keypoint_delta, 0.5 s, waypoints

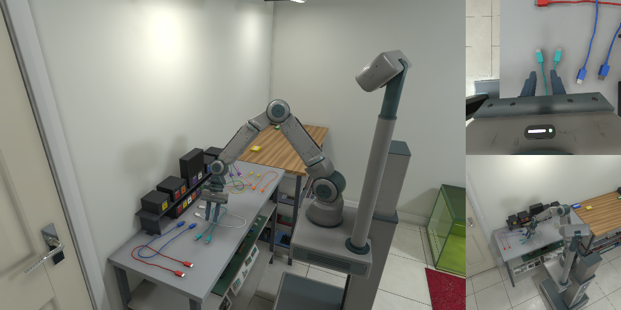R -96 772 1009, -16 87 -47, -94 2 34, 28. Base. Camera 848, 0 42 91, 100 0 0

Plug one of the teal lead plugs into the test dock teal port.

R491528453504501501503500497 B500500500
